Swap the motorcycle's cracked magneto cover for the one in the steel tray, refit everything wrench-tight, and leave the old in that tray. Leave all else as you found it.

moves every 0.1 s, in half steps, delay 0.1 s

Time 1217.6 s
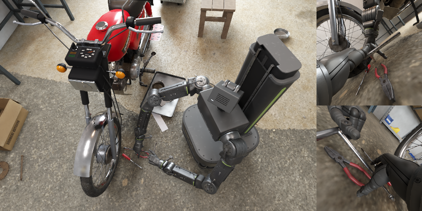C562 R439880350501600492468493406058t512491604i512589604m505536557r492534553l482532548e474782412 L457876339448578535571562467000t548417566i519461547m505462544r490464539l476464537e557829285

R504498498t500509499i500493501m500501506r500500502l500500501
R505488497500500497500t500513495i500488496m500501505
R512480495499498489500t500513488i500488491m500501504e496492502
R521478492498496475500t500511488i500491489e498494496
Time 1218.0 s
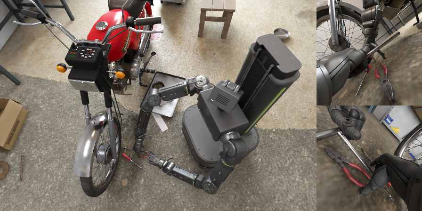C562 R439879350501600492468493406047t513499603i512581606m505536560r492534555l482532550e474781412 L457875339448578535571562467000t546416565i519461547m505462544r490464539l476464537e557829285

R526480491498494463500t501511491i501492489e501502490
R528484492499494459500t501511496i501490494e503510484
R525488493498494463500t501509499i501490497e506512481
R521492494497496470500i500494499e506516484
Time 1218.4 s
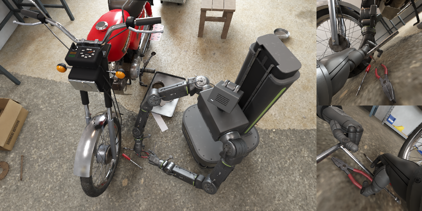C562 R443876348518598491470497405026t513514591i513567592m505537562r492534556l482532550e474780411 L457875339448578535571562467000t546416565i519461547m505462544r490464539l476464537e557829285

R514494496499496480500t500502500i500495500e505512488
Rt500499500i501495500e502512494
R501498498500500497500t500499500
R500498500t500502500
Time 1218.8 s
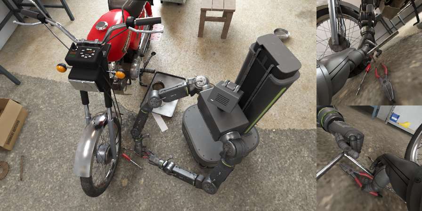C562 R447875348532594491472501404017t514519591i514559592m505537562r492534556l482532550e475782409 L457875339448578535572562467000t546416565i519461547m505462544r490464539l476464537e557829285

Rt500502499i500498499
Rt500508497i501492496m500500498r500500499l500501499
Rt501502500i499500500m501500500r500499500l500501500
Rt500501500m500500501r500499500
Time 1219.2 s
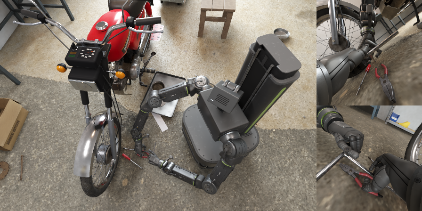C562 R447875348532594491471500404012t514521590i515555591m505536562r492534555l482533550e475782410 L457875339448578535572562467000t546416565i519461547m505462544r490464539l476464537e557829285

Ri499504502m500500501r500500501l500500501
hold
Rt500503500i500495500r500501500
Rt501504500i501495500
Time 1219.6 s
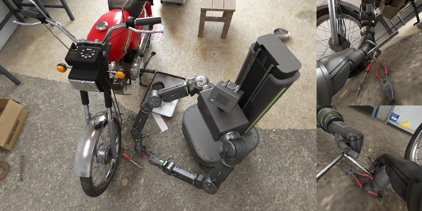C562 R446875347532594491471500404012t514522590i514556592m505536562r492533556l482533550e475782410 L457875339448578535572562467000t546416565i519461547m505462544r490464539l476464537e557829285

Ri501495500
Rt500503500i500495500
Ri501495500
Rt500502500i501495500
